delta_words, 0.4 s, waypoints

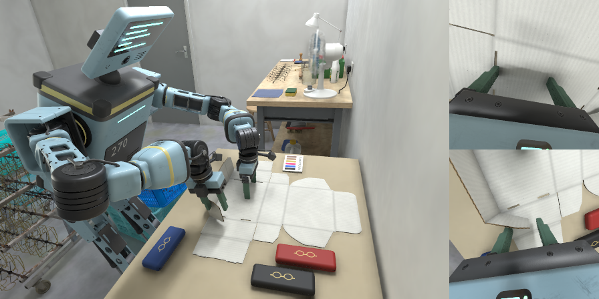R -72 554 709, 24 97 6, 90 -20 -38, 50. L 49 618 889, 1 100 0, -30 0 -95, 99. Base. Camera 1452, -4 45 89, 100 8 0

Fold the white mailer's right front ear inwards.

R right 20 away 45 tipaway 4 cw 15 tipleft 1 close 1 L left 3 down 18 away 3 tipaway 1 cw 1 open 1 B500500500
